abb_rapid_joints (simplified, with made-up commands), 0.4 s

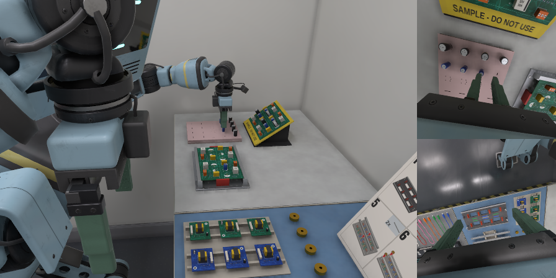R joints 47 128 30 102 141 -114 30, 317 -384 347, 0 0 -100, 0 100 0, 110. L joints 137 63 -92 84 -86 98 21, 561 453 60, 1 0 -100, 0 -100 0, 23. Torso joints 255. Base. Camera 392 -643 570, 9 88 -47, 100 -10 1
T_ROB_R: MoveAbsJ [47.2,127.9,29.6,102.2,140.5,-114.1,30.5], v10, fine, tool0;
T_ROB_R: g_MoveTo 110.0;
T_ROB_L: MoveAbsJ [136.7,62.9,-91.7,83.7,-86.0,97.8,20.8], v10, fine, tool0;
T_ROB_L: g_MoveTo 23.2;
Set_torso [254.9];
Set_base [0.0,0.0,0.0];

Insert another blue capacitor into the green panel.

T_ROB_L: MoveAbsJ [136.0,63.4,-91.7,82.1,-86.8,97.2,18.7], v40, fine, tool0;
Set_base [-0.1,0.0,0.0];
